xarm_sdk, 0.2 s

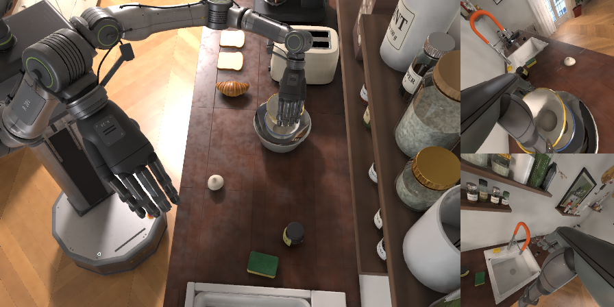R 755 37 766, 9 11 -99, 99 -10 8, 114, tips 18 -13 147, 25 124 148, 5 125 149, -15 125 145, -33 123 122. L 537 664 183, 0 0 -100, -64 77 0, 114, tips 18 20 144, 25 -128 147, 5 -122 149, -15 -121 145, -33 -120 124. Camera 1125 -89 1449, -39 33 -86, 66 75 -1
right.set_servo_cartesian([755.4, 37.4, 765.6, 175.5, -7.1, 84.7])
right.set_gripper_position(850)
right.move_thumb(17.8, -12.7, 147.0)
right.move_index(25.1, 124.1, 148.4)
right.move_middle(4.7, 124.7, 149.1)
right.move_ring(-14.9, 125.1, 144.7)
right.move_little(-33.4, 123.0, 122.4)
left.set_servo_cartesian([537.1, 664.2, 183.0, -179.9, -0.2, -140.3])
left.set_gripper_position(850)
left.move_thumb(17.6, 19.8, 144.3)
left.move_index(25.3, -128.3, 146.7)
left.move_middle(4.5, -122.5, 148.5)
left.move_ring(-14.9, -120.5, 145.3)
left.move_little(-33.2, -120.4, 123.7)

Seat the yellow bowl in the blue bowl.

right.set_servo_cartesian([755.1, 37.6, 765.7, 175.5, -7.1, 84.7])
right.move_thumb(17.7, -12.6, 147.0)
left.set_servo_cartesian([537.1, 663.6, 175.4, -180.0, -0.2, -140.3])
left.set_gripper_position(834)
left.move_thumb(16.8, 2.0, 148.6)
left.move_index(24.2, -111.9, 151.5)
left.move_middle(4.6, -120.2, 148.7)
left.move_ring(-15.0, -118.9, 145.0)
left.move_little(-33.7, -120.2, 123.7)
